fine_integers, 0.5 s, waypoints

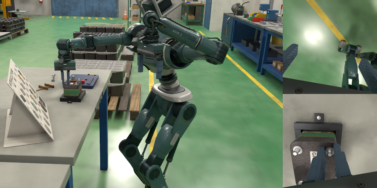R 527 -163 105, 0 0 -100, 97 -26 0, 15. L 351 438 294, 0 1 -100, 12 -99 -1, 110. Base. Camera 970 1476 623, -46 -82 -33, -88 48 3
52717,-16271,10462,24926,19083,70,1546,35053,43769,29392,-31226,-1887,58,11000,0,0,0

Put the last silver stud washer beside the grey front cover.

52717,-16278,10448,24926,19078,64,2145,35060,43758,29401,-31225,-1885,59,11000,-5,4,-2
